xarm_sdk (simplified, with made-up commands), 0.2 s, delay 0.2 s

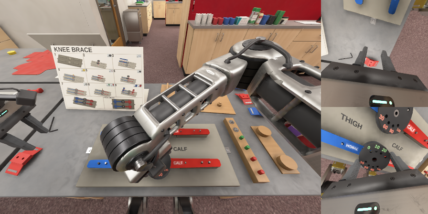R 223 11 73, 15 -18 -97, 62 -74 24, 84. L 260 350 151, 0 0 -100, -100 -1 0, 40. Base. Head 0 47. Camera 120 0 428, 68 0 -73, 0 -100 0
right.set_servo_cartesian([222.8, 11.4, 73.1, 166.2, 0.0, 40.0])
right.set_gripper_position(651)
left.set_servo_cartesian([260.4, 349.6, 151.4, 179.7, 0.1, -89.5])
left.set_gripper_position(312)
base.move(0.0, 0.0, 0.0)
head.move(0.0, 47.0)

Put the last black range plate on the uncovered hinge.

right.set_servo_cartesian([222.8, 10.8, 64.1, 165.9, -0.3, 40.0])
right.set_gripper_position(574)
left.set_servo_cartesian([260.4, 349.4, 151.2, 179.7, 0.1, -89.5])
base.move(-0.2, 0.0, 0.0)
